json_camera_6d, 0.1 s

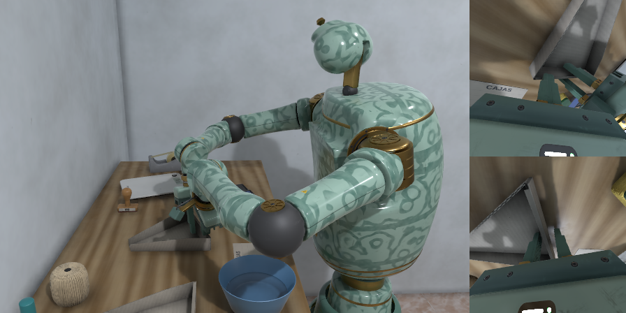R -99 198 1123, 10 99 9, 91 -12 39, 26. L -76 191 1052, -7 70 71, -41 -67 62, 0. Base. Camera 1426, 1 -95 -33
{"right": {"position": [-0.099, 0.198, 1.123], "rotation": [-0.394, -0.049, 0.918, 0.914, -0.124, 0.386], "gripper": 0.026}, "left": {"position": [-0.076, 0.191, 1.052], "rotation": [-0.911, 0.246, -0.332, -0.407, -0.670, 0.620], "gripper": 0.000}, "base": [0.000, 0.000, 0.000]}

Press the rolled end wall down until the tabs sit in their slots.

{"right": {"position": [-0.103, 0.177, 1.121], "rotation": [-0.393, -0.048, 0.918, 0.914, -0.125, 0.385], "gripper": 0.026}, "left": {"position": [-0.077, 0.193, 1.053], "rotation": [-0.909, 0.251, -0.333, -0.413, -0.660, 0.628], "gripper": 0.000}, "base": [0.000, 0.000, 0.000]}
